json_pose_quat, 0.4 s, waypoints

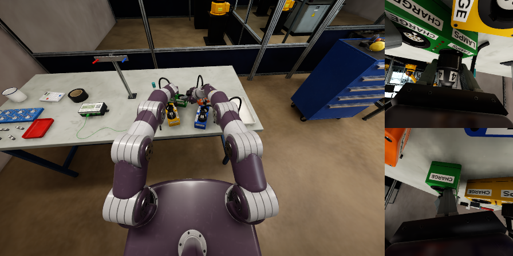R 711 40 77, 44 64 -63, -90 25 -37, 0. L 767 135 94, 75 15 -64, -19 98 0, 54. Camera 13 -2 695, 58 -1 -81, -2 -100 0
{"right": {"position": [0.711, 0.040, 0.077], "rotation": [0.418, -0.605, 0.670, 0.103], "gripper": 0.000}, "left": {"position": [0.767, 0.135, 0.094], "rotation": [0.422, -0.087, 0.902, 0.041], "gripper": 0.054}}

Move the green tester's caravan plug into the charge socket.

{"right": {"position": [0.707, 0.040, 0.063], "rotation": [0.403, -0.613, 0.672, 0.104]}, "left": {"position": [0.767, 0.133, 0.098], "rotation": [0.420, -0.169, 0.888, 0.079], "gripper": 0.044}}
